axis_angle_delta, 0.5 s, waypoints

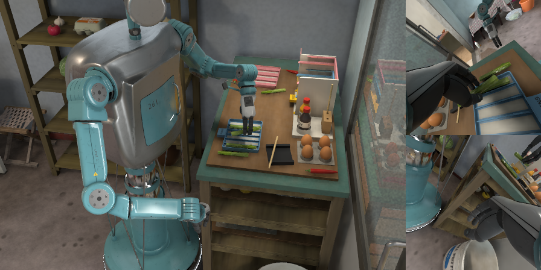R 351 -117 683, 0 0 -100, -10 100 0, 19, tips 15 30 124, 24 64 125, 6 64 126. L 346 259 873, 0 1 -100, -59 80 0, 18, tips 15 -30 124, 24 -64 125, 7 -63 125. Base. Camera 891 -976 1836, -42 69 -59, 87 50 -3

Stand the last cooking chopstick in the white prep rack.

right position: 0.0 0.0 0.0; gripper: 1.9; thumb: 0.0 0.0 0.0; index: 0.0 0.0 0.0; middle: 0.0 0.0 0.0
left position: 7.2 0.0 2.6; rotation: -0.01 -0.01 1.00 35.4; gripper: 1.8; thumb: 0.0 -0.1 0.0; middle: 0.0 0.0 0.0
